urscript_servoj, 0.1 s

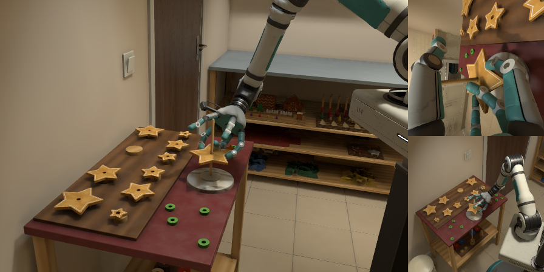R joints 52 53 106 -114 -65 -121, 495 -220 105, 54 66 -53, -73 5 -68, 82, tips 0 -93 146, 41 -15 148, -5 -8 130, -27 36 148, -86 -28 147. Torso joints 793. Base. Camera 684 790 566, -14 -91 -38, -99 14 4
servoj([0.9100, 0.9222, 1.8527, -1.9832, -1.1322, -2.1100])
rq_move(123)
set_thumb([0.000, -0.093, 0.146])
set_index([0.041, -0.015, 0.148])
set_middle([-0.005, -0.008, 0.130])
set_ring([-0.027, 0.036, 0.148])
set_little([-0.086, -0.028, 0.147])
set_torso([0.793])
set_base([0.000, 0.000, 0.0000])

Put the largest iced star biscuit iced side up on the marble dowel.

servoj([0.9104, 0.9963, 1.8152, -1.9654, -1.1141, -2.1478])
rq_move(148)
set_index([0.031, -0.009, 0.145])
set_middle([-0.005, -0.007, 0.130])
set_ring([-0.018, 0.027, 0.146])
set_little([-0.085, -0.028, 0.147])
